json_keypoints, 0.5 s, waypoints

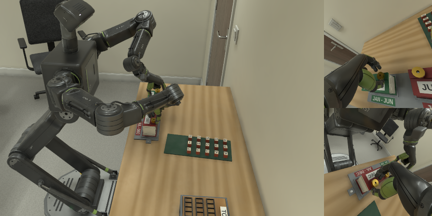R 403 -132 97, -5 7 -100, -54 84 8, 33, tips 15 23 125, 23 71 125, 6 71 125, -10 40 66, -21 39 59. L 402 55 97, 7 3 -100, -91 -41 -8, 33, tips 15 -23 124, 24 -71 125, 6 -71 125, -10 -40 66, -21 -39 59. Base. Camera 469 -1238 880, -2 84 -55, 100 5 3
{"right": {"points": [408.7, -140.4, 216.2, 417.3, -154.6, 94.4, 388.5, -109.9, 98.9], "thumb": [15.3, 22.7, 124.5], "index": [23.4, 71.0, 125.1], "middle": [5.9, 71.1, 125.2], "ring": [-9.8, 40.0, 66.1], "little": [-21.5, 39.3, 59.4]}, "left": {"points": [393.7, 52.2, 216.7, 378.1, 44.6, 95.0, 426.4, 66.2, 99.1], "thumb": [14.6, -22.8, 123.9], "index": [23.8, -70.7, 124.8], "middle": [6.1, -71.0, 125.0], "ring": [-9.9, -40.0, 65.9], "little": [-21.2, -39.1, 59.3]}, "base": [0.0, 0.0, 0.000]}

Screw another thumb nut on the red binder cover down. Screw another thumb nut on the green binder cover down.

{"right": {"points": [410.5, -132.9, 212.5, 427.3, -134.8, 90.7, 374.2, -129.3, 95.1], "thumb": [15.2, 22.8, 124.5], "middle": [5.8, 71.7, 125.1], "ring": [-9.9, 40.3, 65.4], "little": [-21.4, 39.5, 59.4]}, "left": {"points": [399.5, 45.7, 213.5, 394.7, 29.0, 91.8, 408.2, 80.5, 96.0], "thumb": [14.8, -22.7, 123.9], "index": [23.8, -70.6, 124.8], "middle": [6.1, -71.1, 125.0], "ring": [-9.9, -39.9, 65.9], "little": [-20.9, -39.1, 59.4]}}
